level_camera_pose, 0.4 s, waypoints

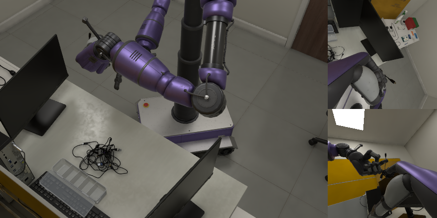R -288 1268 1255, -35 8 -93, -65 -74 18, 168, tips 26 -19 216, 42 187 217, 11 184 219, -17 71 115, -37 68 105. L -326 1123 1304, -2 38 93, 66 -69 30, 0, tips 37 -76 141, 31 -80 217, 10 -77 130, -18 -70 116, -39 -68 105. Camera 2286, 1 78 63, 100 -2 0
R428817564465508407435426518168t500500500i500500500m500500500r500500500l500500500 L419781576498538593566431530000t500500500i500500500m500500500r500500500l500500500

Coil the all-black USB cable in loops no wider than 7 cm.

R431816566478509403428431510168i501505498m499500500r500499500l500500499 L411786577503549587570437533000t500499500i499497501l500499500
